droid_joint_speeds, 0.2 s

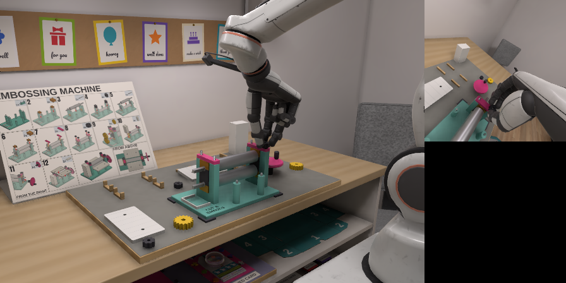R joints -9 -6 122 -65 82 85, 492 -71 158, 3 -2 -100, 15 -99 3, 13, tips 22 51 175, 33 84 177, 8 85 177, -14 61 80, -31 59 72. Torso joints 476. Base. Camera -160 634 415, 75 -61 -27, -63 -78 2

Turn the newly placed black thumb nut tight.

[0.03, 0.56, -0.60, -0.03, 1.06, 0.53, 1.00, -0.005, 0.009, -0.004, -0.004, -0.015, -0.001, 0.001, -0.005, -0.001, 0.000, 0.000, 0.000, 0.000, 0.000, 0.000, 0.000, 0.000, 0.000, 0.00]
